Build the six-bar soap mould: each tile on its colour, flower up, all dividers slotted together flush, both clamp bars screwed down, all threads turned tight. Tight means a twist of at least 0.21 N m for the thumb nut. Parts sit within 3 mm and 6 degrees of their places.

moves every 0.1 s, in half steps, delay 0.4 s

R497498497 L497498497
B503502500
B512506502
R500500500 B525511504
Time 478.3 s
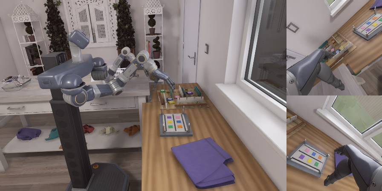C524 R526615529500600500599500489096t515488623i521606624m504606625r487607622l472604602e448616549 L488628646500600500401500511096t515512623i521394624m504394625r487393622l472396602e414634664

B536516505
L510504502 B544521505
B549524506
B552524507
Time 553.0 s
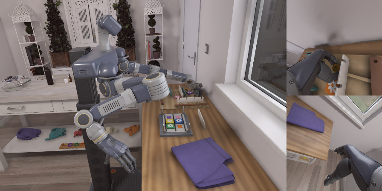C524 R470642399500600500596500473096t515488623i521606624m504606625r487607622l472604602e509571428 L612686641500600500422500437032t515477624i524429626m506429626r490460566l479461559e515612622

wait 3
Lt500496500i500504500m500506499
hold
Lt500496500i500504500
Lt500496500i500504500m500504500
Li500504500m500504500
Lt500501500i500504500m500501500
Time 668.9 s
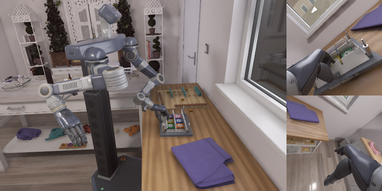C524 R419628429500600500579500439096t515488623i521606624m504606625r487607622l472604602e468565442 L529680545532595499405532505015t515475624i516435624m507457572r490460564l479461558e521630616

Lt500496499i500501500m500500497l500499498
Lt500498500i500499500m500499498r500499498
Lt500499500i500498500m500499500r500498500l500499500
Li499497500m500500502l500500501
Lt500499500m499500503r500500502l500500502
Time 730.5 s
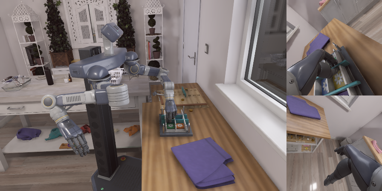C524 R419641430500600500579500439096t515488623i521606624m504606625r487607622l472604602e468584443 L535676536502600498502502600000t514461624i524446625m506445625r490457555l478458551e535625641

hold
hold
L499502501
L500504503
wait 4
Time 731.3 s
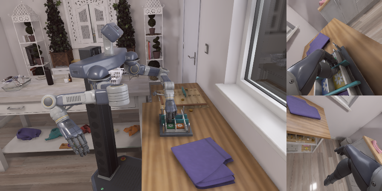C524 R419641430500600500579500439096t515488623i521606624m504606625r487607622l472604602e468584443 L535676536502600498502502600001t515461624i524446625m506445625r490457555l478458551e535625641

hold
Lt501490497i498505498m500505498
Lt500501500i500501500m500501500
L499502501t500502500i500498500m500499500
L500500503t500503500i501497500m500497500
L498496504t500503500i500496500m500496500
L497490503t500504500i500495500m500494500r500501502l500501501
L499480501i500495500r500504504l501503503
L499470501i500496500r500501505l501502505
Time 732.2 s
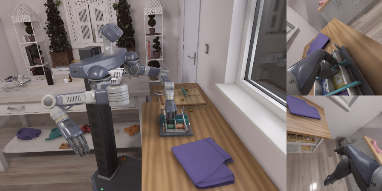C524 R419641430500600500579500439096t515488623i521606624m504606625r487607622l472604602e468585443 L535676536502600498502502600004t515464624i524445625m506444625r490457555l478458551e535625641

L499456501r500501503
L499444501i499499500r500500506l500500502
L499440501l500499503e513466499
L499440501r500500505e513464496
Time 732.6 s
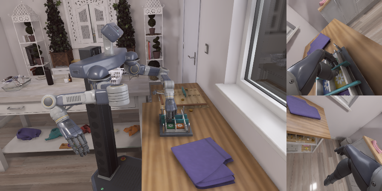C524 R419641430500600500579500439096t515488623i521606624m504606625r487607622l472604602e468585443 L535673536502600498502502600014t514468624i524439625m506438625r490459558l478461553e535624641

L499450501t500501500r500500502l500500503
L497466503
L499480501
L499488501
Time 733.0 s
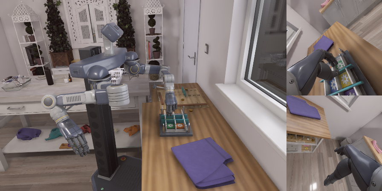C524 R419641430500600500579500439096t515488623i521606624m504606625r487607622l472604602e468584443 L535661536502600498502502600015t515468624i524438625m506438625r490460564l478460557e537618641

hold
hold
hold
B500499503
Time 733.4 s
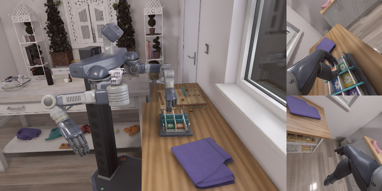C524 R419641430500600500579500439096t515488623i521606624m504606625r487607622l472604602e468584443 L535654536502600498502502600016t515469624i523438625m506438625r490460566l478461559e539614641

B501495514
B502489528
B502483542
B503479553
B504476562
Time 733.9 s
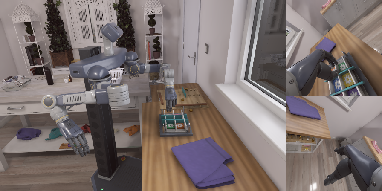C524 R420641429500600500580500440096t515488623i521606624m504606625r487607622l472604602e469584443 L535654537502600498501502600016t515469624i523438625m506438625r490460566l478461559e538614641

B505474568
B505473571
B505474570
B505475566
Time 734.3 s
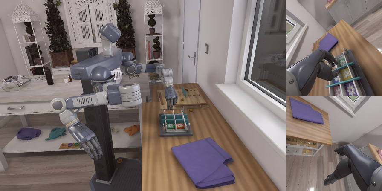C524 R437641421500600500588500452096t515488623i521606624m504606625r487607622l472604602e482584441 L536654543502600498487502599016t515469624i523438625m506438625r490460566l478461559e527614646

B505477559
B504481549
B502486537
B501491524
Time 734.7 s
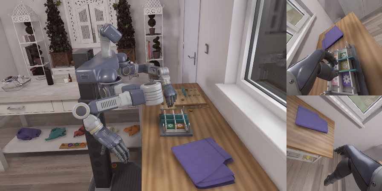C524 R466641412500600500596500472096t515488623i521606624m504606625r487607622l472604602e505584442 L537654554502600499466502594016t515469624i523438625m506438625r490460566l478461559e506614652

hold
hold
hold
hold
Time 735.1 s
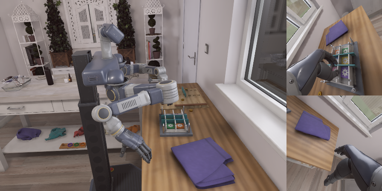C524 R486641410500600500599500485096t515488623i521606624m504606625r487607622l472604602e522584446 L536654560502600499454502589016t515469624i523438625m506438625r490460566l478461559e490614653

hold
L506494516500496500500
L514492536500490500500
L525496561500482500500
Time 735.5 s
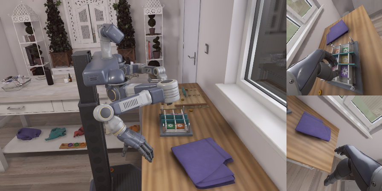C524 R487641411500600500599500486096t515488623i521606624m504606625r487607622l472604602e524584446 L536654561502600499453502588016t515469624i523438625m506438625r490460566l478461559e488614653

L534504580500478500500
L541510595500474500500e451504523
L546516604500472500500e452504519
L549518607501472501500e460506515
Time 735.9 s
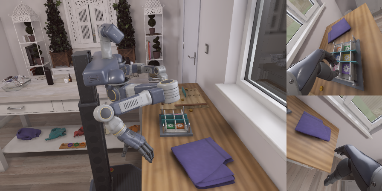C524 R487641410500600500599500486096t515488623i521606624m504606625r487607622l472604602e524584446 L539653566502600499448502586016t515469624i523438625m506438625r490460566l478461559e486614655

L549516607501470501500e468508510
L550516609500470500500e474506507
L550516609500470500500e483502505
L547516608501470499500e491502502
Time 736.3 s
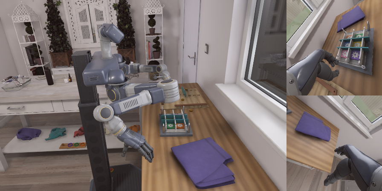C524 R487641411500600500599500486096t515488623i521606624m504606625r487607622l472604602e524584446 L549656587502600499432502573016t515469624i523438625m506438625r490460566l478461559e476615659

L549516607501470499500e500502500
L549516607500470500500e506502497
L549516607501470501500e514500495
L549516607503470500500e523500493
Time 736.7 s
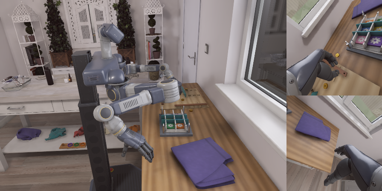C524 R487641411500600500599500486096t515488623i521606624m504606625r487607622l472604602e524584446 L560660611501600499417501556016t515469624i523438625m506438625r490460566l478461559e470616661

L550516606501470499500e529500490
L549516607500470500500e535496487
L547516606500470500500e545496484
L545516597501472499500e549496480
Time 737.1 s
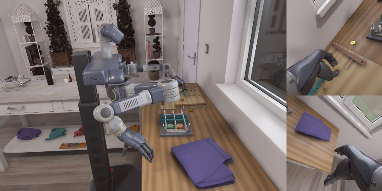C524 R487641411500600500599500486096t515488623i521606624m504606625r487607622l472604602e524584446 L571664635500600500406500535016t515469624i523438625m506438625r490460566l478461559e471617661

L540516583501476499500e551496476
L530516562501482499500
L519518542501488499500
L510514520501494499500
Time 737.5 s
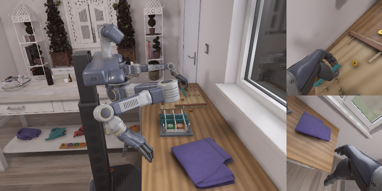C524 R487641411500600500599500486096t515488623i521606624m504606625r487607622l472604602e524585446 L582668659500600499401500513016t515469624i523438625m506438625r490460566l478461559e478616658

L503506506
hold
hold
hold
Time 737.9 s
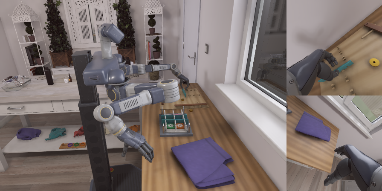C524 R487641411500600500599500486096t515488623i521606624m504606625r487607622l472604602e523584446 L588672672500600499400500501016t515469624i523438625m506438625r490460566l478461559e487616653

L499500499
hold
hold
hold
hold
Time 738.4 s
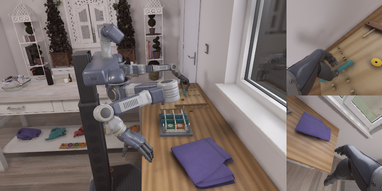C524 R487641411500600500599500486096t515488623i521606624m504606625r487607622l472604602e523584446 L589673672500600500400500501016t515469624i523438625m506438625r490460566l478461559e488616653

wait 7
L499502499
L499508499
L497516500
L497520500
L499520499
L499518499
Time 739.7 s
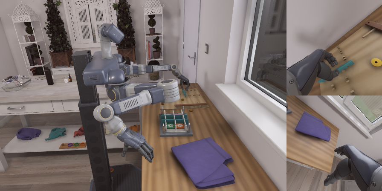C524 R487641411500600500599500486096t515488623i521606624m504606625r487607622l472604602e523584446 L589674672500600500400500501016t515469624i523438625m506438625r490460566l478461559e488617652

L497514500
L497512500
L497508500
L497504500
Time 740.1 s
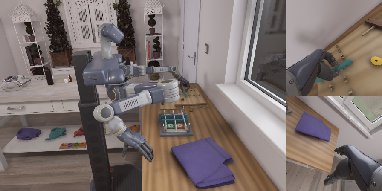C524 R487641411500600500599500486096t515488623i521606624m504606625r487607622l472604602e523584446 L589678672500600500400500501016t515469624i523438625m506438625r490460566l478461559e489619651

hold
hold
hold
hold
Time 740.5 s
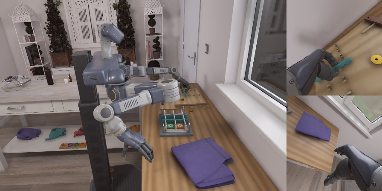C524 R487641411500600500599500486096t515488623i521606624m504606625r487607622l472604602e523584446 L589681672500600500400500501016t515469624i523438625m506438625r490460566l478461559e489620650

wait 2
Lt500495500i500503500m500504500
hold
Li500504500m500504500
Lt500496500i500504500m500504500
Lt500496500i500504500m500504500
Lt500496500i500504500m500504500
Lt501500500i500504500m500499500
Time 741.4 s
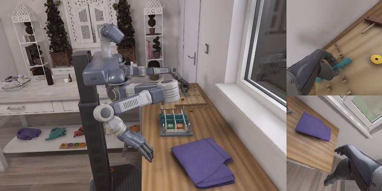C524 R487641411500600500599500486096t515488623i521606624m504606625r487607622l472604602e523584446 L589681672500600500400500501011t515466624i523440625m506441625r490460566l478461559e489620650

Lt501496499i500501500m500502499
Lt501487495i499504498m500505497r500500498l501500499
Lt502480492i498507496m500509496r500500497l501500497
Lt502479491i498509496m499510495
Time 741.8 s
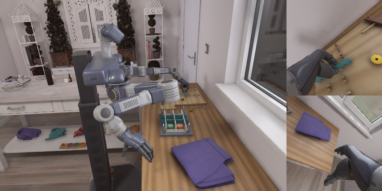C524 R487641411500600500599500486096t515488623i521606624m504606625r487607622l472604602e523584446 L589681672500600500400500501004t515463625i524444625m506444625r490460566l478461559e489620650

Li498510496r500500497
Lt502481492r500500497l501500498
Ll501499498
Lr500500497l500499498
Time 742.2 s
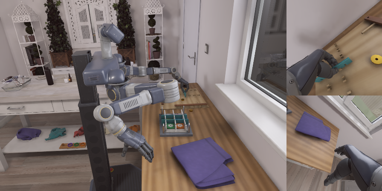C524 R487641411500600500599500486096t515488623i521606624m504606625r487607622l472604602e523584446 L589681672500600500400500501001t515460624i524444625m507444625r490460564l479461557e489620650

L499496499l500500498
L499490499r500500497l500500498
L497476497
L494462497
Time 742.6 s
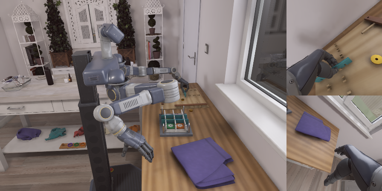C524 R487641411500600500599500486096t515488623i521606624m504606625r487607622l472604602e523584446 L589681672500600500400500501001t515460624i524444625m506444625r491460561l479460555e489620650

L486454475500510500500r499499499l500499499e483478520
L472452439500528500500
L456460413499540501500
L450468400500546500500r500499499l500499499
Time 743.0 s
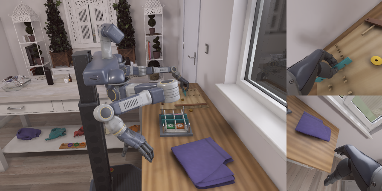C524 R487641411500600500599500486096t515488623i521606624m504606625r487607622l472604602e523584446 L589677672500600500400500501001t515460624i524444625m506444625r491460558l479460553e489619651

L448478393499548499500e467508514
L448482393497548500500
L448482393499550501500m500510495r500498499
L450482391499550501500
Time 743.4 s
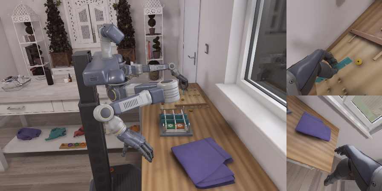C524 R487641411500600500599500486096t515488623i521606624m504606625r487607622l472604602e523584446 L582668657500600500403500523001t515460624i524444625m506444625r490459557l479459552e481617656

L451482393497550500500e499506499
L448482393497550500500e506500497
L448480393499548501500e514500495
L448482393499548501500e522502491
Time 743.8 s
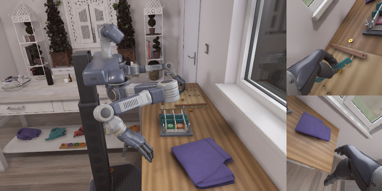C524 R487641411500600500599500486096t515488623i521606624m504606625r487607622l472604602e524584446 L571664634500600500418500557001t515460624i524444625m506444625r490457556l478458551e474619659

L450482394497550500500e529500487
L451482396497548500500e535498485
L450482394499548501500e542498481
L448484393499548501500e549498474
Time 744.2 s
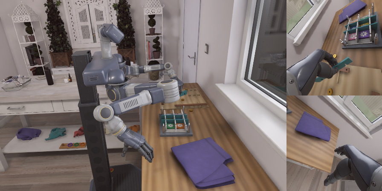C524 R487641411500600500599500486096t515488623i521606624m504606625r487607622l472604602e524584446 L560660610500600499444501583001t515460624i524444625m507444625r490457556l478458551e475620658

L452492400499546501500e550500471
L457508412499542501500e547506468
L468522435499530501500
L479532462497514500500
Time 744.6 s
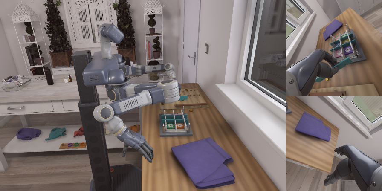C524 R487641411500600500599500486096t515488623i521606624m504606625r487607622l472604602e524585446 L549657587499600499478501598001t515460624i524444625m507444625r490457556l478458551e482619655

L490532483497504500500
L493520495500502500500
L499506501
L499500501
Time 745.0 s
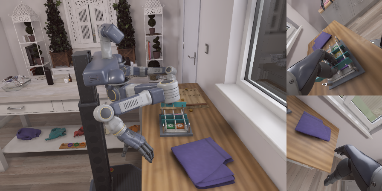C524 R487641410500600500599500486096t515488623i521606624m504606625r487607622l472604602e524584446 L541660569498600498505502600001t515460624i524444625m507444625r490457556l478458551e492620649

hold
hold
hold
hold
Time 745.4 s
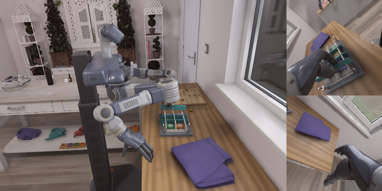C524 R487641411500600500599500486096t515488623i521606624m504606625r487607622l472604602e524584446 L540663568498600498507502600001t515460624i524444625m507444625r490457556l478458551e492623648

Lt502482493
L500500503
hold
hold
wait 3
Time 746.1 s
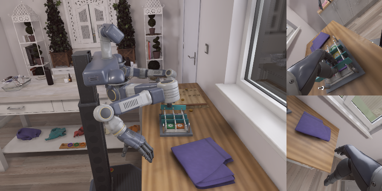C524 R487641410500600500599500486096t515488623i521606624m504606625r487607622l472604602e524584446 L540664568498600498506502600001t515460624i524445625m507444625r490457556l478458551e492623648

hold
L497500500499500499500
L496504501499498496500
L496508501
L497510500499498496500
L497508500499498496500
L499506501500498497500
L499504501
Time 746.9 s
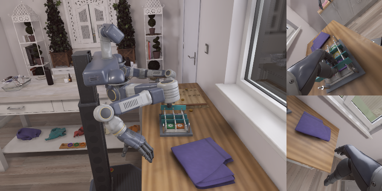C524 R487641411500600500599500486096t515488623i521606624m504606625r487607622l472604602e524584446 L540665568500600498506502600001t515460624i524445625m507444625r490457556l478458551e490625648

L497504500
L497506500
L499508501
L497510503e500498500
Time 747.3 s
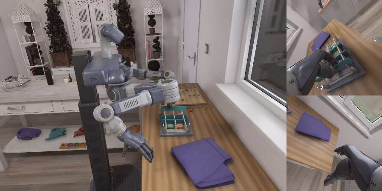C524 R487641411500600500599500486096t515488623i521606624m504606625r487607622l472604602e524584446 L540666568502600497504503600001t515460624i524445625m507444625r490457556l478458551e489626648

L497510503
L499510501
L499510499
L497510500
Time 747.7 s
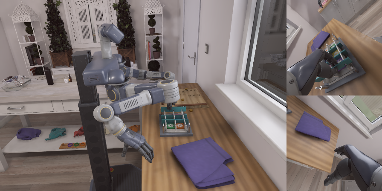C524 R487641410500600500599500486096t515488623i521606624m504606625r487607622l472604602e524584446 L540668568502600497504503600001t515460624i524445625m507444625r490457556l478458551e489627648

L499510501
L499510501
L497510500
L499510501
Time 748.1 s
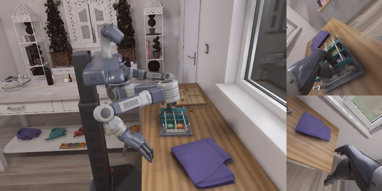C524 R487641410500600500599500486096t515488623i521606624m504606625r487607622l472604602e524584446 L540671568502600497504503600001t515460624i524445625m507444625r490457556l478458551e488627648

L499510501
L497510500
L497510500
L499508501
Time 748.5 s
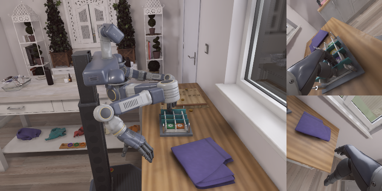C524 R487641411500600500599500486096t515488623i521606624m504606625r487607622l472604602e524584446 L540673568502600497504503600001t515460624i524445625m507444625r490457556l478458551e488628648

L499504501
hold
hold
hold
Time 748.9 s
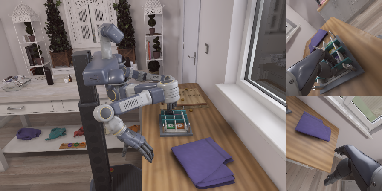C524 R487641411500600500599500486096t515488623i521606624m504606625r487607622l472604602e524584446 L540676568502600497504503600001t515460624i524445625m507444625r490457556l478458551e488630647

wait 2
Lt501491497i499505498m499506497
Lt501500500i500501500m500501500
L499498501t500501500i500498500m500498500
L499496501t500502500i500497500m500497500
L499494501t500503500i500496500m500496500
L497490500t500505500i500495500m500496500r500501502l500501501
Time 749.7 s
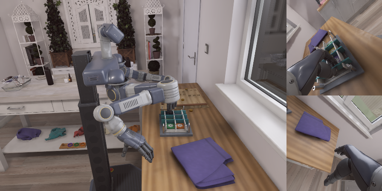C524 R487641410500600500599500486096t515488623i521606624m504606625r487607622l472604602e524584446 L540676568502600497504503600001t515461624i524445625m506444625r490457556l478458551e487630647

L497488500t500505500i500497500r500504503l501503503
L499484501i500498500m500498500r500501505l500501504
L498472504r500501504l500501503
L498464513500498500500t500501500r500499505l500499504e502476511
